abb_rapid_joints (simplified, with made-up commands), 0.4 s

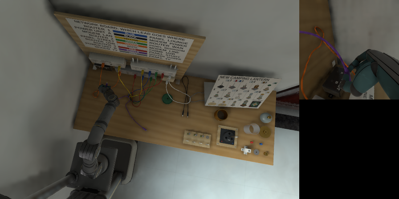R joints 15 24 7 97 67 45 -159, 596 45 174, 70 0 -72, 0 100 0, 2, tips 15 28 91, 15 47 92, 5 38 53. Torso joints 504. Base. Camera 323 -296 1356, 19 2 -98, 18 -98 1
MoveAbsJ [14.5,24.1,7.3,97.3,66.5,44.5,-159.0], v10, fine, tool0;
g_MoveTo 2.4;
Set_thumb [15.4,27.5,91.1];
Set_index [15.3,47.4,92.2];
Set_middle [5.3,37.6,52.9];
Set_torso [503.6];
Set_base [0.0,0.0,0.0];

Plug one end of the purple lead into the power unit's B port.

MoveAbsJ [10.7,45.4,9.2,81.0,68.9,37.9,-163.3], v300, fine, tool0;
g_MoveTo 0.0;
Set_thumb [15.2,35.5,87.0];
Set_index [16.8,39.9,87.8];
Set_middle [5.3,37.6,52.8];
Set_base [0.1,0.1,0.0];
